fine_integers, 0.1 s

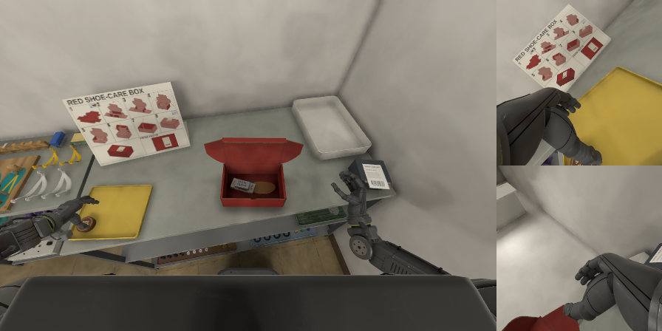R 403 -291 215, 67 71 22, 67 -70 22, 40, tips 12 13 105, 17 66 105, 3 66 105, -11 66 102, -23 67 92. L 339 562 83, 12 0 -99, -99 -5 -12, 73, tips 13 4 104, 18 -82 106, 4 -82 106, -11 -82 102, -23 -83 89. Base. Head 0 56. Camera 122 1 713, 56 0 -83, 0 -100 0
40336,-29091,21461,-14937,-8586,-20611,4013,1224,1306,10470,1745,6570,10518,335,6589,10544,-1051,6607,10239,-2341,6742,9212,33893,56170,8320,-22188,21056,-1320,7279,1275,371,10422,1801,-8173,10557,353,-8163,10554,-1070,-8238,10188,-2332,-8254,8866,0,0,0,-7,9770

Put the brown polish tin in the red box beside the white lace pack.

40350,-29082,21459,-14936,-8563,-20608,4032,1234,1278,10471,1742,6588,10520,339,6575,10574,-1054,6589,10237,-2355,6791,9209,32557,60432,5535,-22651,21307,-547,7299,1283,394,10501,1798,-8189,10554,357,-8180,10554,-1061,-8249,10264,-2329,-8282,8851,-3,-18,2,16,9758
